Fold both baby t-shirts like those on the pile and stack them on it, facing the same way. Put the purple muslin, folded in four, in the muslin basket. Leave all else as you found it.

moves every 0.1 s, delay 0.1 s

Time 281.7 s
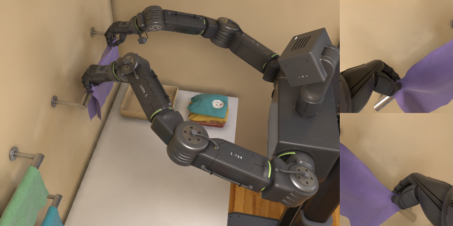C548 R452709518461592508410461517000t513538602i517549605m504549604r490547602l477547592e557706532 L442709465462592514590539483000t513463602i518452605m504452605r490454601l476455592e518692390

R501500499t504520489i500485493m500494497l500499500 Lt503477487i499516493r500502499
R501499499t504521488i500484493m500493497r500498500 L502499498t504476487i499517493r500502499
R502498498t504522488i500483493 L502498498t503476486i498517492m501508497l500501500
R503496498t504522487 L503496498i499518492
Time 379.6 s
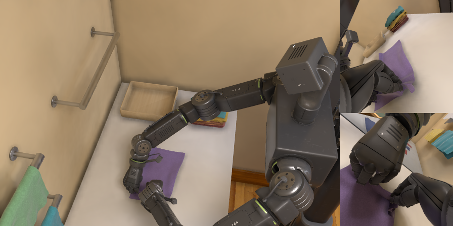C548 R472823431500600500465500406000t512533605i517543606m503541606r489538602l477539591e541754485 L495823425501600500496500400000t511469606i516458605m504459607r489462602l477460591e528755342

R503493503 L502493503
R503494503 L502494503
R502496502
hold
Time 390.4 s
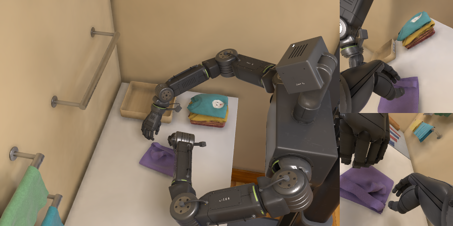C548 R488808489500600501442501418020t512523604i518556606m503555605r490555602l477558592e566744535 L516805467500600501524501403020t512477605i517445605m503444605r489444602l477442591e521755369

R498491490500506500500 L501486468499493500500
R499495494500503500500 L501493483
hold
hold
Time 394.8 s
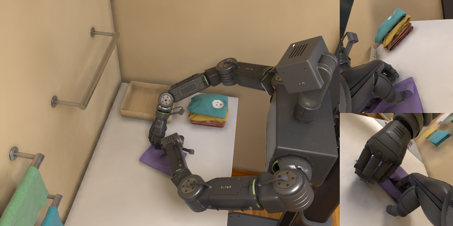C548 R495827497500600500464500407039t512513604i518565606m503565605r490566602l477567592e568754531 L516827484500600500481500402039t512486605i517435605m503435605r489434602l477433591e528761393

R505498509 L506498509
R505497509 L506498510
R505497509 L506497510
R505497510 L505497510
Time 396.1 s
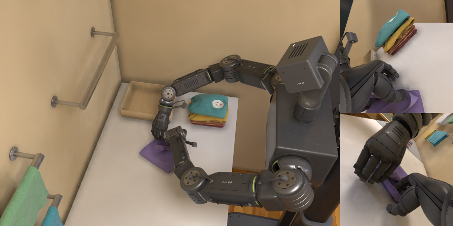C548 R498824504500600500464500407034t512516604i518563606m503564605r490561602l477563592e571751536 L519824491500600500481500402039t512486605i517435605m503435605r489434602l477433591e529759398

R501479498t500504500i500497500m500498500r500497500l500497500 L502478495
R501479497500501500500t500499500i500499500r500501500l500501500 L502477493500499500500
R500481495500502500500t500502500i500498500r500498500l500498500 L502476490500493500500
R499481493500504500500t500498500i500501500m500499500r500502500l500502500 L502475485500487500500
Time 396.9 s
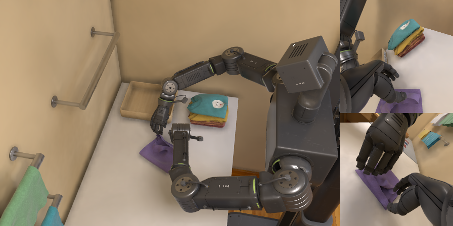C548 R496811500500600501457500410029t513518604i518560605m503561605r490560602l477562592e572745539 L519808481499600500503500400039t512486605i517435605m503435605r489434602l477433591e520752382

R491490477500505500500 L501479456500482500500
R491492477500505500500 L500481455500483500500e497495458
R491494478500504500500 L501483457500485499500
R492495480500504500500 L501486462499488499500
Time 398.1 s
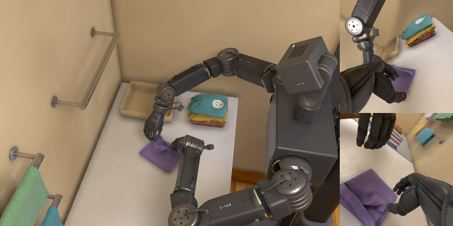C548 R491808488500600501449501414033t513517604i518562605m503562605r490563602l477565592e567745536 L519799458499600501532501405035t512484605i517437605m503436605r489436602l477435592e520750360

R505505498501497500500t500487500i500512500m500512500r500512500l500511498 L483512498508504502500t500492500i500511500m500511500r500511500l500506500
R505506498501497500500 L482514499509504503500t500496500i500506500m500505500r500505500l500505500
R505507498501496500500i500503500m500503500 L481516499509505503500i500501500m501500500r500503500
R505507498501496499500l500501500 L481518501510505503500t501494498i500503499m500501500
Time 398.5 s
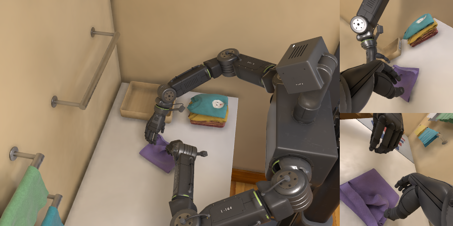C548 R493810487500600502452501412060t512503604i518576605m503576605r490576602l477577590e567746536 L512803458497599510527510404014t512474605i517448605m503447605r489447602l477445592e522753357

R504508498501496499500e496501496 L480520502510505502500t500498500i500501500m500502500
R503508498501497499500 L481521503510505502500t500496499i500503500m500501500
R502508498501497500500 L481522504510505502500t500492497i500505498m500502499
R501509499502497499500 L483522506510505502500t500501500i500499500m500501500
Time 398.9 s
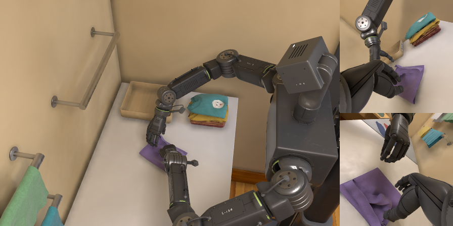C548 R494813487501600503456503410062t512502604i518576605m503576605r490576602l477578590e567746535 L505811460496598522521522405008t513470604i517450605m503448605r489449602l477447592e523754357

R501509499502497499500 L485523507509505502500
R501508499502497499500 L488523510508504502500e484475531
R501508499502497500500 L488522510507503502500e478457549
R501507500 L487519508505502502500e483459551
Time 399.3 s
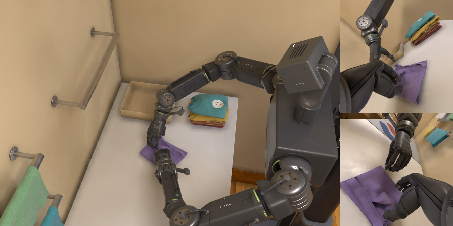C548 R494816487502600505460505409062t512502604i518576605m503576605r490576602l477578591e565748533 L500819463496594533514533407010t513471604i517449605m503449605r489449602l477447592e518747367

R501506500501498500500 L488515505504502502500
R501503499 L494509503
hold
hold
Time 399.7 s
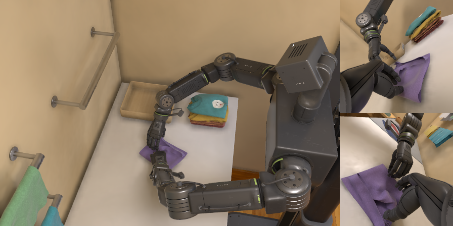C548 R494818487502600506462506408062t512502604i518576605m503576605r490576602l477578591e565749532 L496824466495593537511537408010t513472604i517449605m503449605r489449602l477447592e516741377

hold
hold
hold
hold
hold
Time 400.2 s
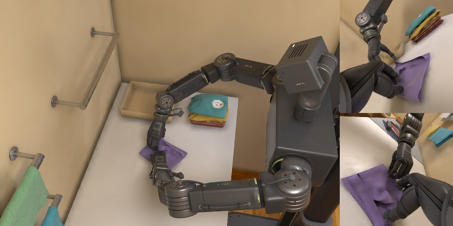C548 R494818487502600506462506408062t512502604i518576605m503576605r490576602l477578591e565749532 L496825466495593537512537408010t513472604i517449605m503449605r489449602l477447592e516741377

L502499499
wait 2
L502500499
L502502499
L502503499e502506499
L502505499501500500500e502508501
L502505499e502508501
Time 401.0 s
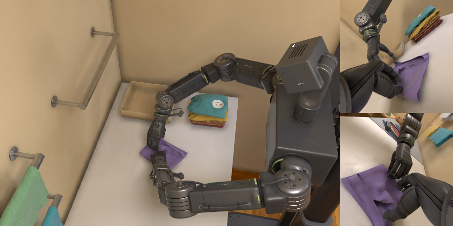C548 R494818487502600506462506408062t512502604i518576605m503576605r490576602l477578591e565749532 L497825466495593537511537408010t513472604i517449605m503449605r489449602l477447592e517743376

L502506499e502508503
L502505499e503507500
L501505499e503507501
L501504498t500503501
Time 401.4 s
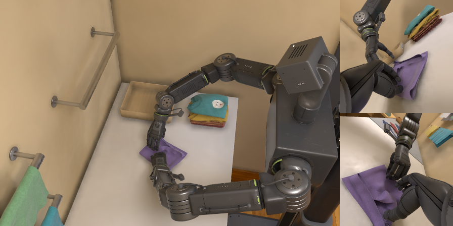C548 R494818487502600506462506408062t512502604i518576605m503576605r490576602l477578591e565749532 L497827466495593538512538408008t513470604i517449605m503449605r489449602l477447592e517746376

L501499499
Lt500506502
Lt500507502
Lt499507502
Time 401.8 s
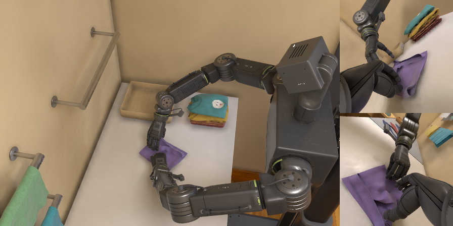C548 R494818487502600506462506408062t512502604i518576605m503576605r490576602l477578591e565749532 L497827466495593538512538408008t513469604i517449605m503449605r489449602l477447592e517746376

Lt499507502
Lt499507502
Lt499507501
R501501499 Lt499507501
R501503499 Lt499508501
R501505499
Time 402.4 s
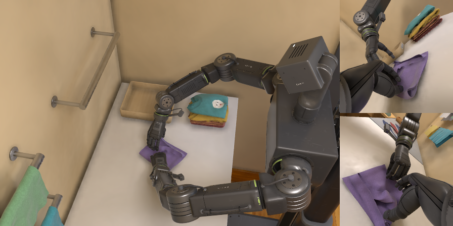C548 R494819487502600506462506408062t512502604i518576605m503576605r490576602l477578591e565749532 L497827466495593538512538408009t513471604i517449605m503449605r489449602l477447592e517746376

R500506499
R500506499
R500506499
R501506499 Lt500508501
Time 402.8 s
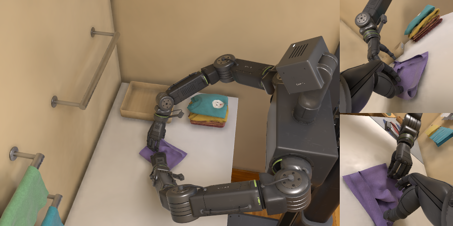C548 R494821487502600506462506408062t512502604i518576605m503576605r490576602l477578591e564750531 L497827466495593538512538408010t512472604i517449605m503449605r489449602l477447592e517746376

R501506499
R501506499
R500506499 Lt500507502
R500507499
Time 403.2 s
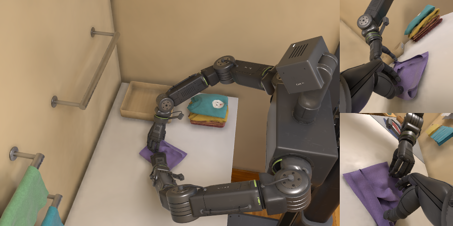C548 R494823487502600506462506408062t512502604i518576605m503576605r490576602l477578591e564751530 L497827466495593538512538408011t512473604i517449605m503449605r489449602l477447592e517746376

R501507499
R501506499501500499500
R501505499
R500504499
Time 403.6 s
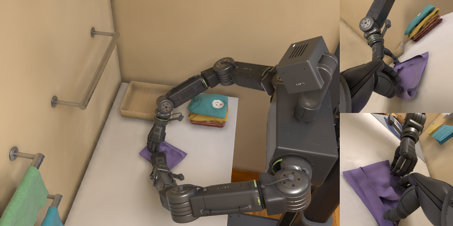C548 R494826487503600506462507408062t512502604i518576605m503576605r490576602l477578591e564753529 L497827466495593538512538408011t512472605i517449605m503449605r489449602l477447592e517746376

R501503500
R501501501
R502500503
R503499505
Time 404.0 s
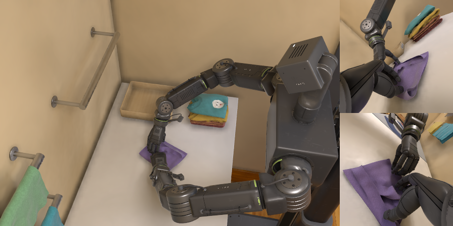C548 R494827487503600507462507408062t512502604i518576605m503576605r490576602l477578591e564753529 L497827466495593538512538408010t513472605i517449605m503449605r489449602l477447592e517746376

R504499505
R504499505
R503500505
R503500506
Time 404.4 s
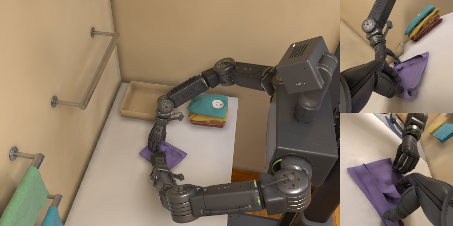C548 R495827489503600507462507408062t512502604i518576605m503576605r490576602l477578591e565753530 L497827466495593538512538408010t513472605i517449605m503449605r489449602l477447592e517746376

R503499506
R504499506
R504499506
R503500506
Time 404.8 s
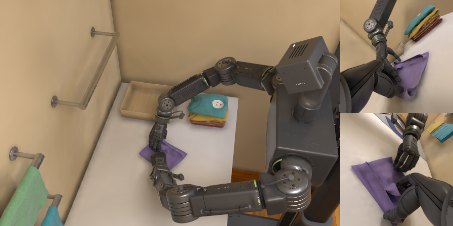C548 R496827492503600507462507408062t512502604i518576605m503576605r490576602l477578591e566753531 L497827466495593538512538408010t513472605i517449605m503449605r489449602l477447592e517746376

R503500506 Lt500508501
R503499506
R503499506
R503499505
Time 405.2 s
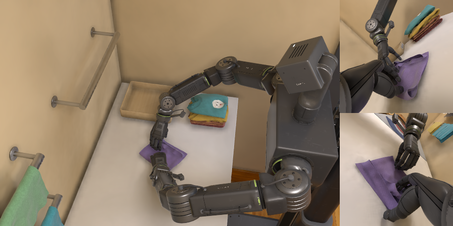C548 R496827494503600507462507408062t512502604i518576605m503576605r490576602l477578591e567753532 L497827466495593538512538408011t513472604i517449605m503449605r489449602l477447592e517746376

R503499505
R503499505
R504499506
R504499506
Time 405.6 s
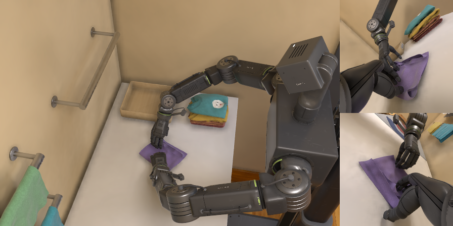C548 R497827497503600507462507408062t512502604i518576605m503576605r490577602l477578591e569752533 L497827466495593538512538408011t513473604i517449605m503449605r489449602l477447592e517746376

R504499506
R503500505
R503500505 Lt500507501
R503500505
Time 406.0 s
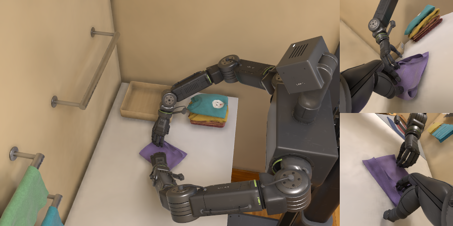C548 R498827499503600507462507408062t512502604i518576605m503576605r490577602l477578591e570752534 L497827466495593538512538408011t513473604i517449605m503449605r489449602l477447592e517746376

R503499506
R503499506 Lt500507502
R503499506
R504499506
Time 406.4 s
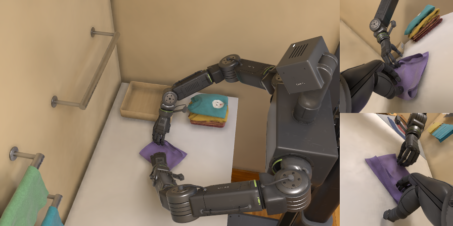C548 R499827501503600507462507408062t512502604i518576605m503577605r490577602l477578591e571752535 L497827466495593538512538408011t513472604i517449605m503449605r489449602l477447592e517746376

R504499506
R503500505
R503500505
R503500505
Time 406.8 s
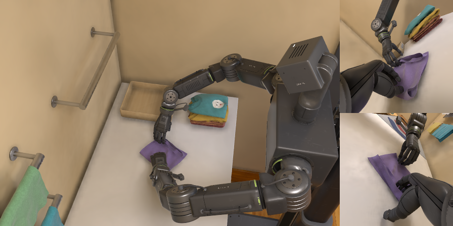C548 R500827504503600507462507408062t512502604i518576605m503577605r490577602l477578591e572752536 L497827466495593538512538408011t513472605i517449605m503449605r489449602l477447592e517746376

R503499506e500497502
R503499506e500497502
R503499506e500498501 Lt500507501
R504500506m500499501e501499501
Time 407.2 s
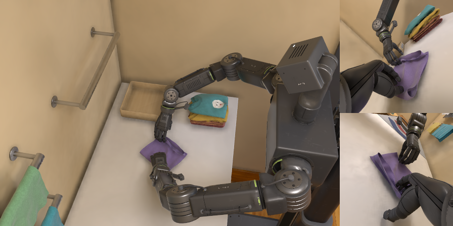C548 R501827506503600507462507408062t512502604i518576605m503577605r490577602l477578591e573751537 L497827466495593538512538408011t513472605i517449605m503449605r489449602l477447592e517746376

R504500506
R503500506
R503500505
R503500506
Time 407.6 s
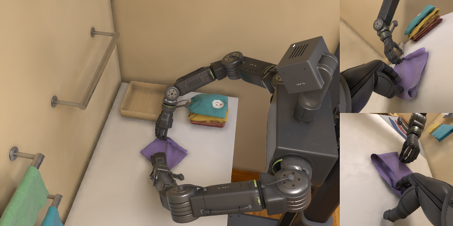C548 R502827508503600507462507408062t512502604i518577605m503577606r490577602l477578591e574751537 L497827466495593538512538408011t513472604i517449605m503449605r489449602l477447592e517746376

R504500506m501498500
R504499506
R503499506m500498499
R503499506
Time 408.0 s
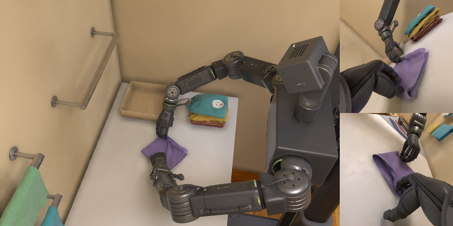C548 R503827511503600507462507408062t512502604i518577605m504577606r490577602l477578591e575750538 L497827466495593538512538408011t513472604i517449605m503449605r489449602l477447592e517746376

R503499506i500499500
R503499505m500501500
R503499505 Lt500506501
R503498505
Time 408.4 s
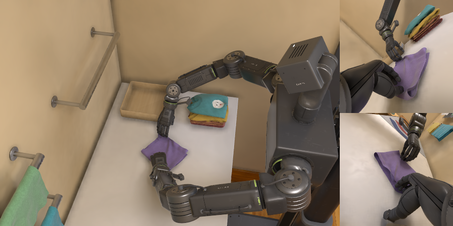C548 R504827513503600507462507408061t512502604i518576605m504575605r490577602l477578591e576750539 L497827466495593538512538408011t513472604i517449605m503449605r489449602l477447592e517746376

R503498506
R503498506
R503498506
R503497505
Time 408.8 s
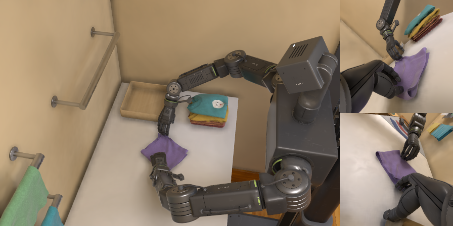C548 R504827516503600507462507408061t512502604i518576605m504576605r490577602l477578591e577750539 L497827466495593538512538408011t513472604i517449605m503449605r489449602l477447592e517746376

R503496504
R503495503
R503494501
R502493499
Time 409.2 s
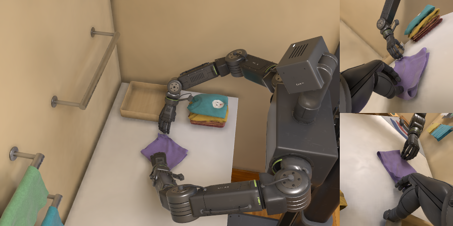C548 R505826517503600507462507408061t512502604i518576605m504576605r490577602l477578591e578749540 L497827466495593538512538408011t513472604i517449605m503449605r489449602l477447592e517746376

R502493497
R502493497
R502493496
R502492496
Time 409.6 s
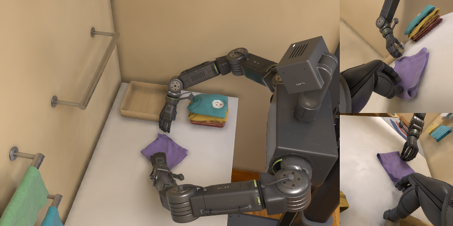C548 R506823517503600507462507408061t512502604i518576605m504576605r490577602l477578591e579748541 L497827466495593538512538408011t513472604i517449605m503449605r489449602l477447592e517746376

R502492496
R501493496
R501494496 Lt500505502
R501494495
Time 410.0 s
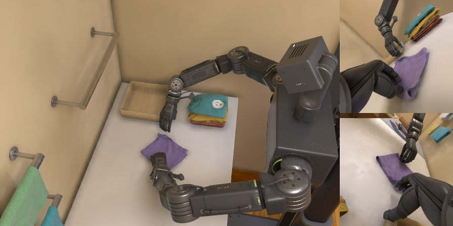C548 R506821516503600507462507408061t512502604i518576605m504576605r490577602l477578591e579747542 L497827466495593538512538408010t513472604i517449605m503449605r489449602l477447592e517746376

R502493495
R502493495 Lt500506501
R501493495
R501494495
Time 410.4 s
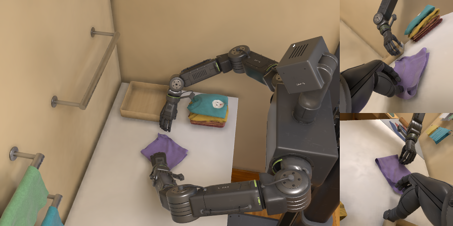C548 R507819514503600507462507408061t512502604i518576605m504576605r490577602l477578591e580746543 L497827466495593538512538408010t513472605i517449605m503449605r489449602l477447592e517746376

R501494495
R501493495
R501493495 Lt500507501
R501494496
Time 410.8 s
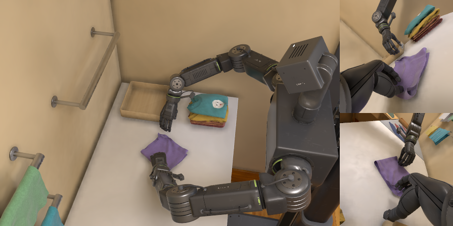C548 R507817513503600507462507408061t512502604i518576605m504576605r490577602l477578591e580745543 L497827466495593538512538408010t513472605i517449605m503449605r489449602l477447592e517746376

R501496497
hold
hold
Rt500502500m500499500r500499500l500498501 Lt500507501m500499500r500499500
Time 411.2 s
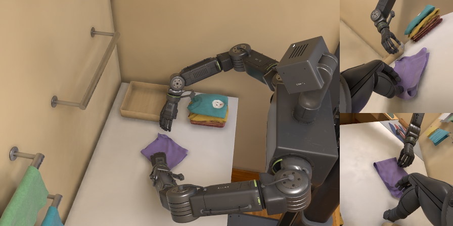C548 R507816512503600507462507408061t512502604i518576605m504576605r490577602l477578591e580745543 L497827466495593538512538408010t513472604i517449605m503449605r489449602l477447592e517746376

R500497498t500507500i500494500m500494500r500494500l500492501 L502497498t500514500i500494500m500494500r500494500l500494500
R500496497499501500500t500512500i500489500m500488500r500488500 L502493498499499499500t500521500i500488500m500488500r500489500l500490500
R499494496t500502500i499500500m500499500r500494500l500496500 L502489498t500527499i500485500m500487500r500485500l501488500
R499494495499502501500t500507500i500498500m500499500r500495500l500497500 L501486497498498499500t500522498m500489500r500490500l501491500
R498494494t500501500i500497500m500498500 L501484497t500515498r500494500l500494500
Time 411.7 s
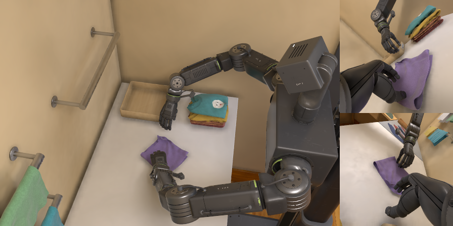C548 R506815512503600506461507408048t512510604i517571606m504569605r490568602l477570592e581745543 L497825466495593536513537408045t513494604i517436605m503436605r489435602l477435592e517744373

R498494492499502501500t500504500i500496500m500495500r500497500l500496500 L502482496498498500500t500499500l500496500
R497493490t500502500i500495500m500495500 L502481495t500490501
R497493489499502500500t500505500i500498500m500499500 L503481494498498499500t500488501
R496493487499503500500t500501500i500498500m500499500e493497498 L503480490497496499500
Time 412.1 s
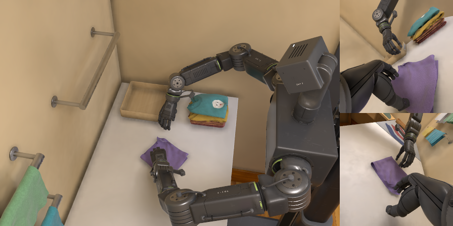C548 R505813509502600505459505409039t513513604i517566606m504565605r490565602l477566592e580744543 L497819464495594534515534407050t512495604i517433605m503432605r489432602l477430592e517743367

R495494485500504500500t500504500i500497500m500498500 L503479485496494499500e511520467
R494493482500505500500t500499500i500499500m500499500 L501477476495492499500
R493494479500505500500 L500476469495491499500
R492493476500505500500 L501476462495491499500
